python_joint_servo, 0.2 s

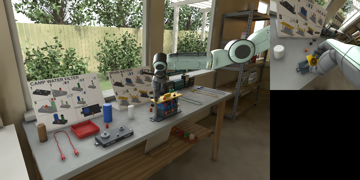R joints -23 53 35 -37 -85 88, 785 173 149, 0 0 -100, 47 -88 0, 41, tips 19 26 148, 31 86 150, 8 86 150, -13 48 79. Torso joints 690. Base. Camera 304 1008 481, 59 -76 -28, -79 -61 -1
arm.servo_j([-0.408, 0.924, 0.605, -0.646, -1.487, 1.537])
arm.gripper.move(0.041)
arm.move_thumb(0.019, 0.026, 0.148)
arm.move_index(0.031, 0.086, 0.150)
arm.move_middle(0.008, 0.086, 0.150)
arm.move_ring(-0.013, 0.048, 0.079)
torso.move(0.690)
base.move(0.000, 0.000, 0.000)

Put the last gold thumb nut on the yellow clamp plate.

arm.servo_j([-0.408, 0.922, 0.616, -0.645, -1.495, 1.531])
arm.move_thumb(0.020, 0.026, 0.148)
arm.move_ring(-0.014, 0.048, 0.079)
